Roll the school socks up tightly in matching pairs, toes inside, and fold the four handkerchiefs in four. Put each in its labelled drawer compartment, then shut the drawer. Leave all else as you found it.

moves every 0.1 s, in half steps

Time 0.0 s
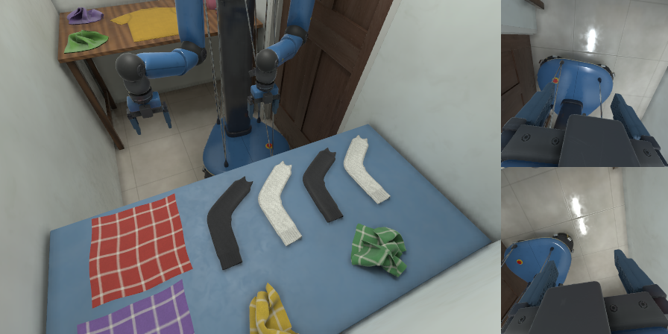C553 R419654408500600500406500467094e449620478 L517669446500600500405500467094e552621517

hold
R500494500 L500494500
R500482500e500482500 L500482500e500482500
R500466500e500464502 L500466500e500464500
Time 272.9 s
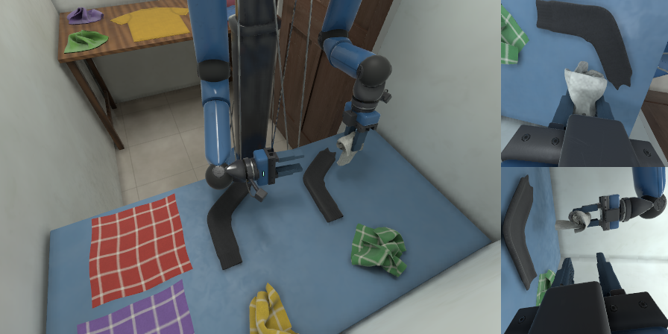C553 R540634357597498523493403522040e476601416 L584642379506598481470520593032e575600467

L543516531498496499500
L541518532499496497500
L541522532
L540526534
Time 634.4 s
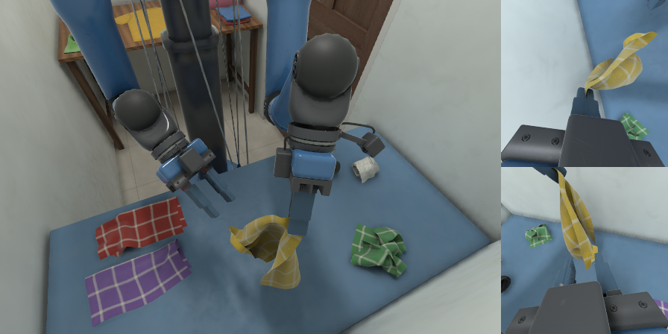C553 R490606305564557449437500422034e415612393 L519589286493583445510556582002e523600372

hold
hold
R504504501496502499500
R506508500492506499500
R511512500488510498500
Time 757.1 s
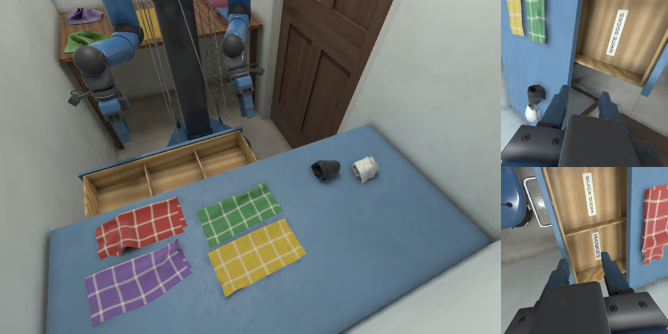C553 R403645387511597477539474412054e393606481 L502648419523582448467557575051e492605529

R489486431511502505500
R491490439511502505500
R494494451506500505500
R496496465505500504500
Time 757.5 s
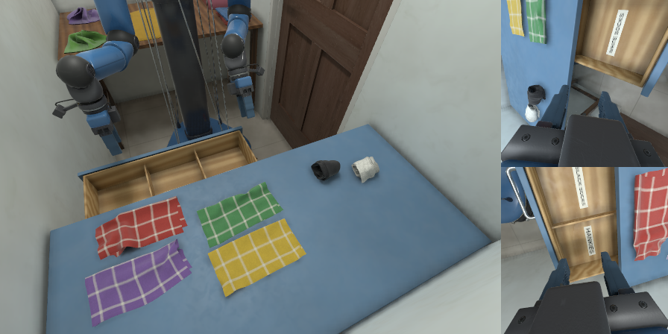C553 R401643375508598483539481410054e394605463 L502648418523582448467557575051e492605529

R498498484
hold
hold
R500498500
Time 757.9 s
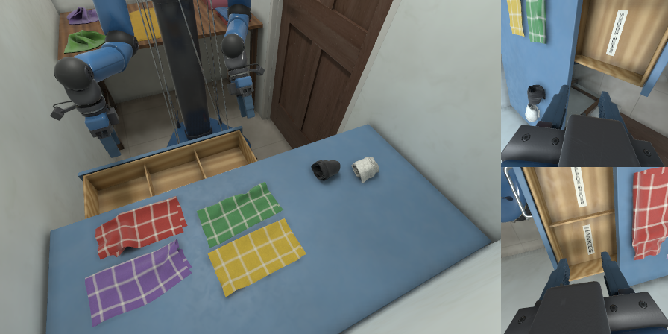C553 R401643373507599484539483410054e394605460 L502648419523582448467557575051e492605529

hold
B501500500
B505501500
B511501500
B517502500
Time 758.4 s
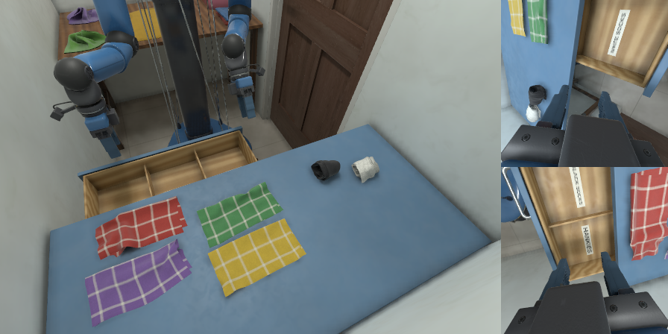C553 R402643372507598484539483410054e395605458 L502648418523582447467557575051e493605527

B522502500
B527503500
B531504500
B534504500
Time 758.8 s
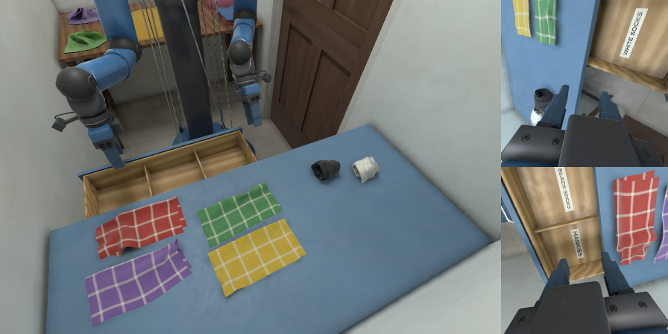C553 R408643361507598484539483410054e401605448 L509648407523582448467557575051e499605517

B536504500
B538504500
B538504500
B538504501
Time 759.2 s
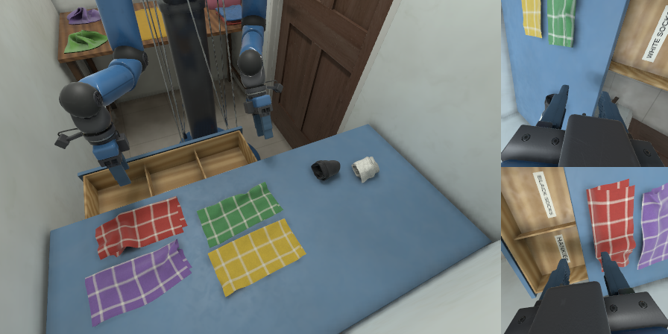C553 R417643346507599484539483410054e409605433 L517648392523582448467557575051e508605502

B537504501
B535504500
B532504500
B528503500
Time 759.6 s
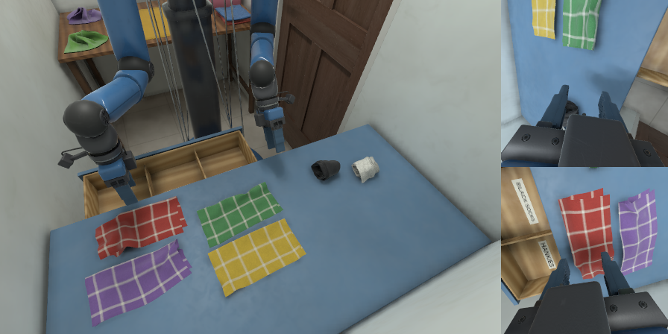C553 R425643333507599484540483410054e417605419 L526648378523582448467557575051e516605489

B523502500
B518502500
B513502500
B508501500
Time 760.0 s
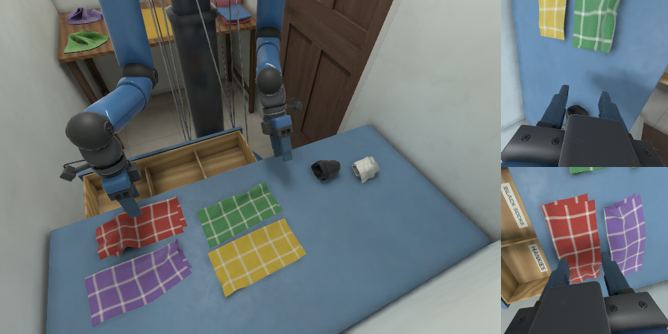C553 R429643325507599484540483410054e422605412 L530648371523582448467557575051e520605482

L499498502
hold
hold
hold
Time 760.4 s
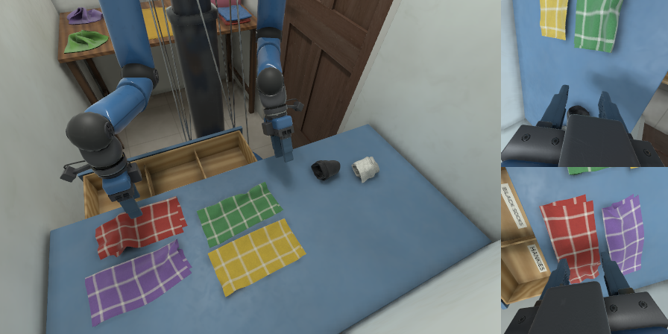C553 R429643325507598484540483410054e422605411 L530648371523582448467557575051e520605481

hold
hold
R500500500500506500500
R498502499501512498500
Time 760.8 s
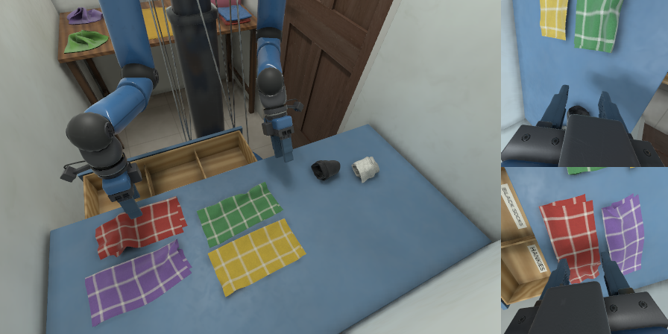C553 R429643325507599484539483410054e422605412 L530648370523582448467557575051e520605481

R496504500503518499500
R495504498503524499500
R496506498503530499500
R496508498504532500500
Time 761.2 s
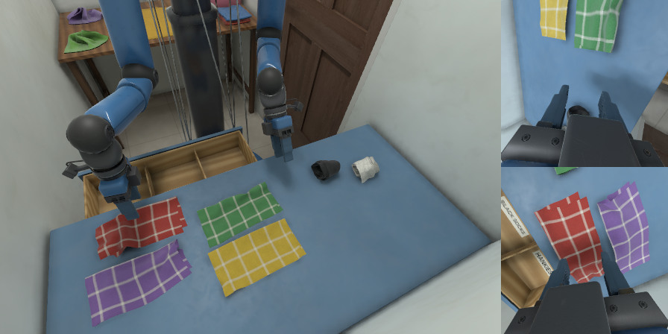C553 R428644324505599485521484403054e422604411 L530648370523582448467557575051e520605481

R495508498504532500500
R495506498503532497500
R494506499503534497500
R494506499504534500500
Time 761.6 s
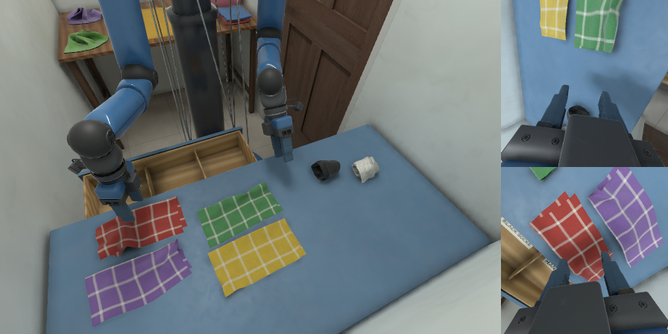C553 R427646324503599487495487401054e422604409 L530648370523582448467557575051e520605481

R496506500504532500500
R496506498503532499500
R495508498503534497500
R495508498503534497500
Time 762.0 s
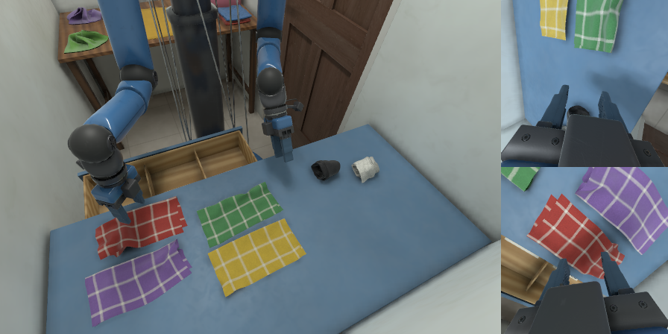C553 R426647324501599490470491405054e422604408 L530648370523582448467557575051e520605481

R496506498503532499500
R496506500504532500500
R496506500505532498500
R496506498503532497500
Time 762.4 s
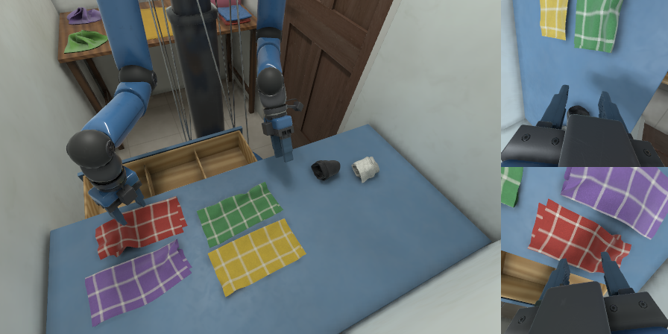C553 R425649323500600493447494416054e422603406 L530648370523582448467557575051e520605481

R496506498503532499500
R496506498504532500500
R496506498504534500500
R495508498503534497500
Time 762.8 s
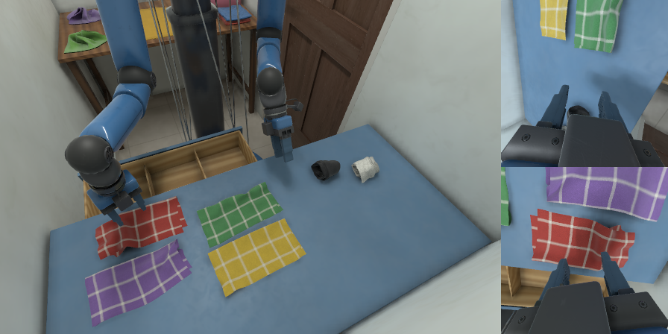C553 R424651323499600496427496432054e422603404 L530648370523582448467557575051e520605481

R494508499503532497500
R496506500503532499500
R496504498503530499500
R496504498503526499500
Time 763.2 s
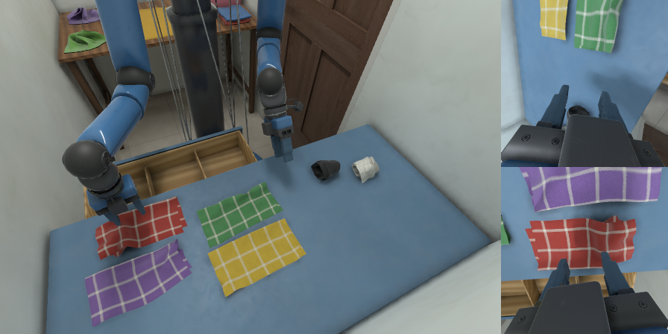C553 R423652323499600498414499449054e422603403 L530648370523582448467557575051e520605481

R498504499503520499500
R500504500503514499500
R500502500500508500500
hold
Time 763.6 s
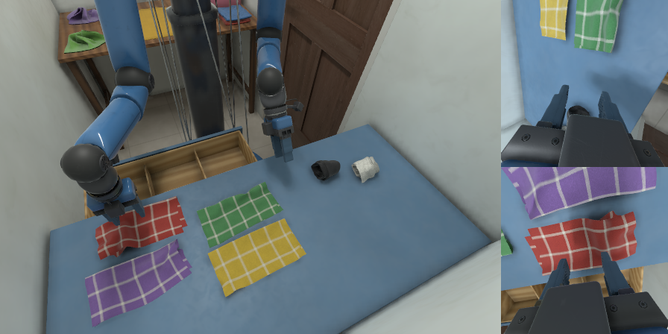C553 R423653322500600500407500462054e422602402 L530648370523582448467557575051e520605481

R500498500
hold
hold
hold
R499506502
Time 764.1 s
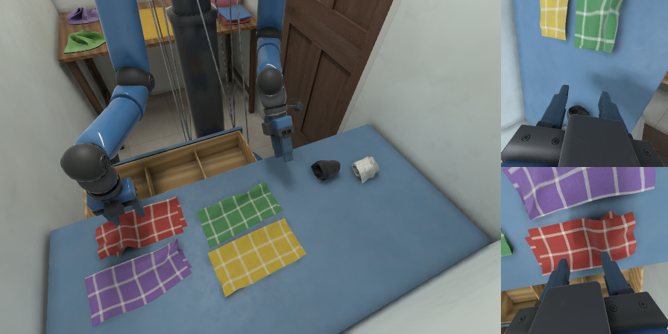C553 R423653322500600500407500462054e422602402 L530648370523582448467557575051e520605481

R499514502
R498522504
R498528504
R498534505
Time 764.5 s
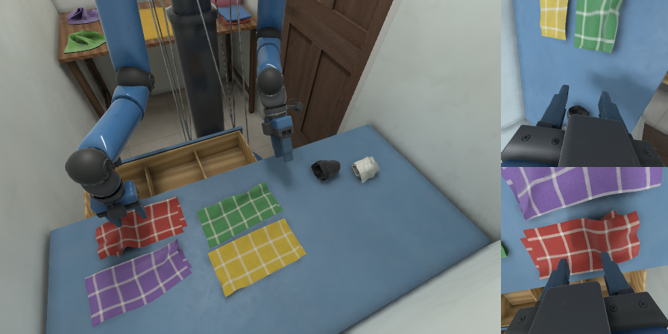C553 R423658323500600500407500462054e422603403 L530648370523582448467557575051e520605481

R498538505
R498538505
R498536505
R498534504
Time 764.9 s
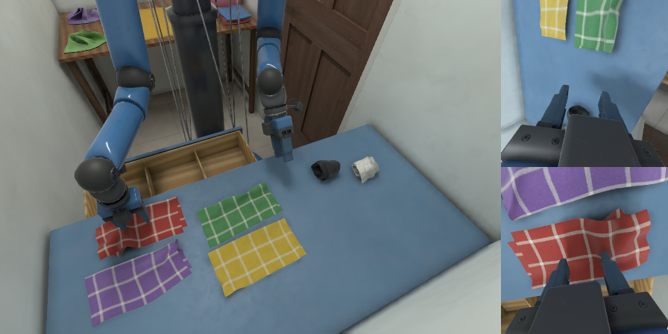C553 R422666324500600500407500462054e421603404 L530648370523582448467557575051e520605481

R498530504501498498500
R498522504
R499516502500500500500
R500508500
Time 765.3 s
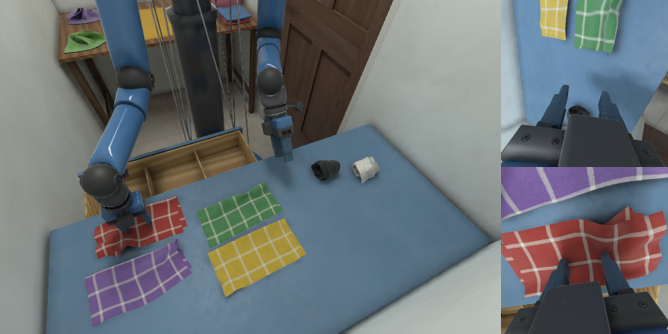C553 R422672325501600500408501462054e421603404 L530648370523582448467557575051e520605481

R500502500
hold
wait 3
R500502500
R500504500
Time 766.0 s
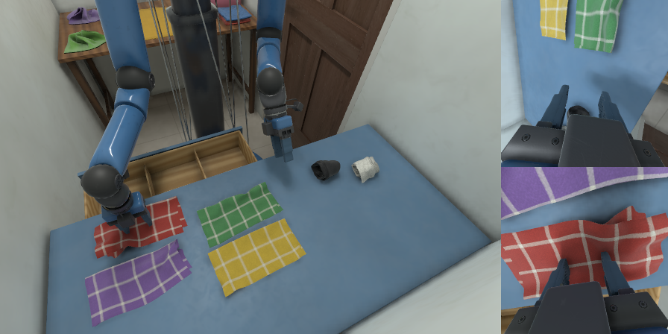C553 R422672325500600500408501462054e421603404 L530648370523582448467557575051e520605481

hold
R499502502
hold
R500504500
R500504500
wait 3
R500504500500500500494
hold
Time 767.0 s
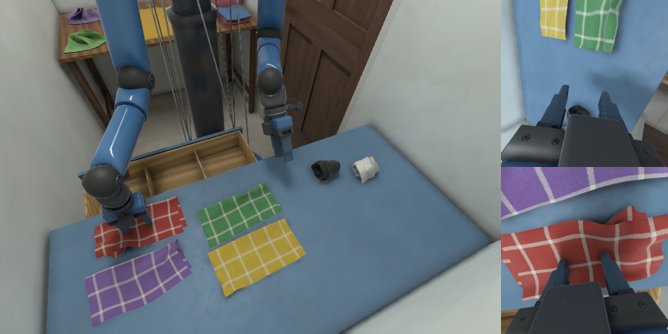C553 R422673325500600500408500462054e421603404 L530648371523582448467557575051e520605481

hold
R500504500500500500490
hold
R499504502501500498503
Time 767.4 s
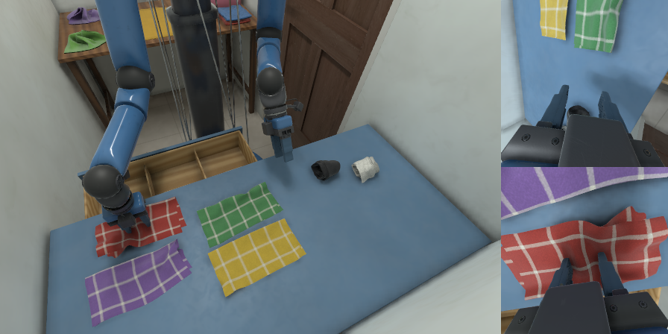C553 R422673325500600500408500462044e421603404 L530648370523582448467557575051e520605481

R499504502501500498496
hold
R502504501502500501495
hold
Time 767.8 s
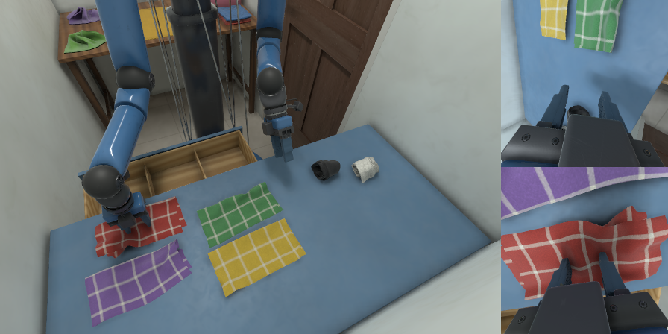C553 R422673325500600500408500462044e421603403 L530648371523582448467557575051e520605481

R500506500
hold
R499504502500500500494
hold
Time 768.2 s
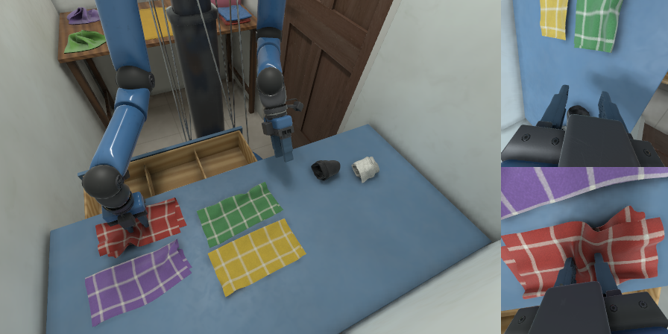C553 R422673325500600500408500462033e421603403 L530648371523582448467557575051e520605481

R500506500500500500493
hold
R499506502501500498490
R499504502501500498490
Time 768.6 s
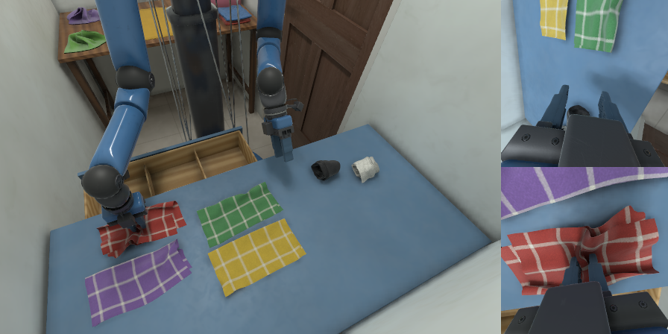C553 R422673325501600500408501462017e421603403 L530648371523582448467557575051e520605481

R501506503500500500483
hold
hold
R499508502
hold
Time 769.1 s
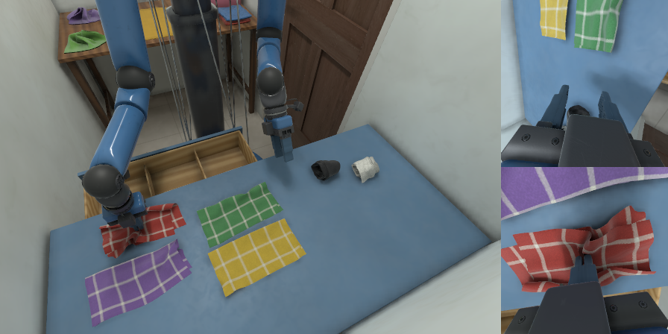C553 R422672324500600500408500462002e421603404 L530648371523582448467557575051e520605481

R499506502
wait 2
R500498500
R499496502
R499488502
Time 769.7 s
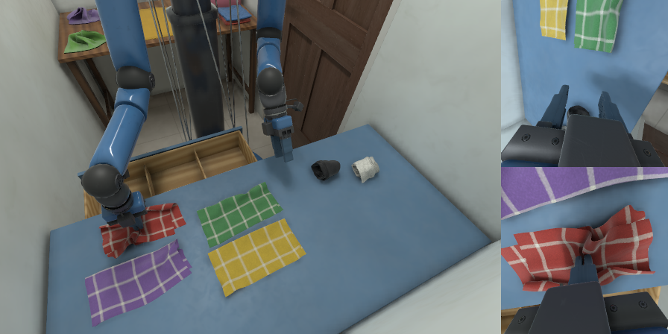C553 R422672325500600500408500462002e421603404 L530648370523582448467557575051e520606481

R499480502
R500474500
R500472500
R500470500
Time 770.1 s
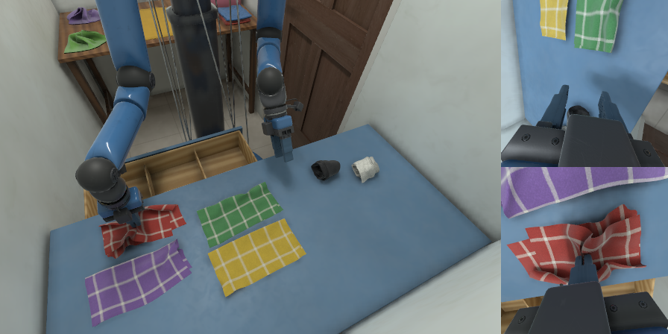C553 R422666325500600500408500462002e421603405 L530648370523582448467557575051e520605481

R500472500502502501500
R500472500
R500470500
R500472500
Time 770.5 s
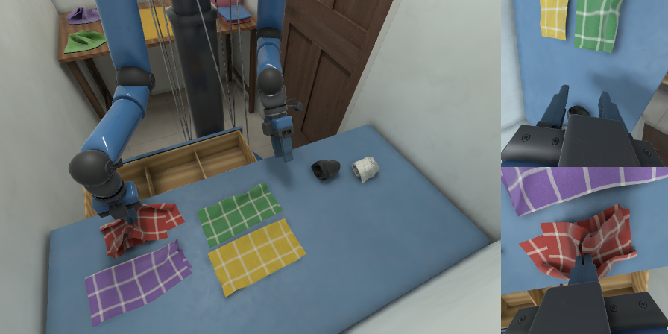C553 R422660325500600500407500463002e421603404 L530648370523582448467557575051e520605481

R500476500
R500482500
R500488500
R500494500
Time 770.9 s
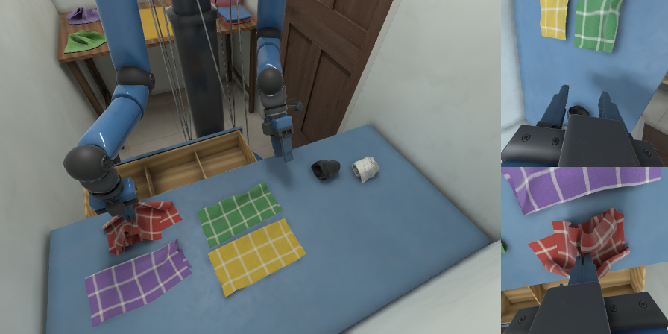C553 R422656325500600501407500462002e421603404 L530648370523582448467557575051e520605481

hold
hold
R500504500
R500510500
R500514500
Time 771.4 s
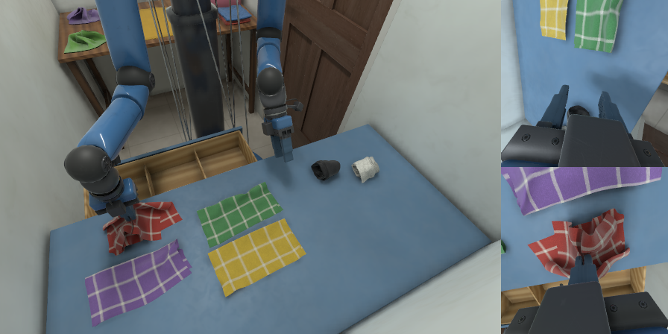C553 R422657325500600501407500462002e421603404 L530648370523582448467557575051e520605481

R500520500
R500524500
R500524500
R499524502
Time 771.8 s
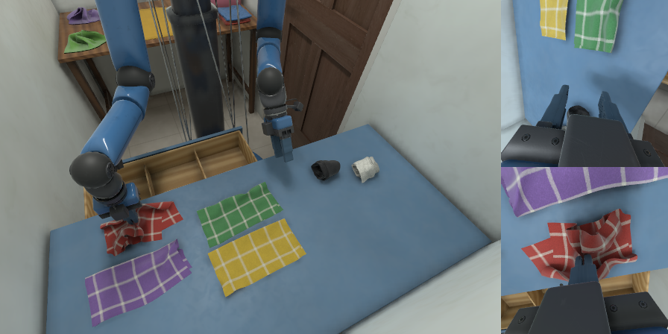C553 R422662324500600501407500462002e421603404 L530648370523582448467557575051e520605481

R499526502
R500526500
R500524500
R500522500498500499500
